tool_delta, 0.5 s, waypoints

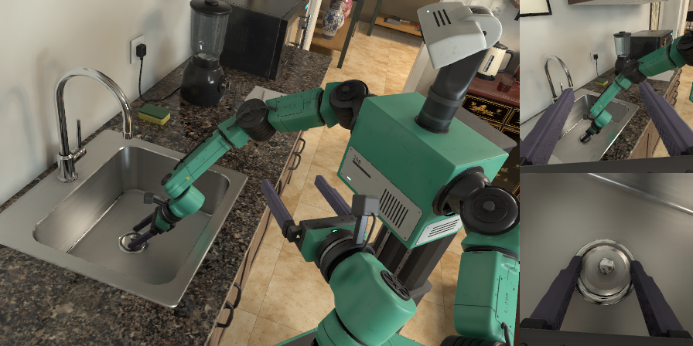R -202 967 887, -65 76 -1, -1 0 100, 58. L 125 392 502, -32 8 94, 95 0 33, 80. Camera 992, 11 60 79, 98 -18 0

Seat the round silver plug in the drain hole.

R506500492500500500522 L500500500500500500500
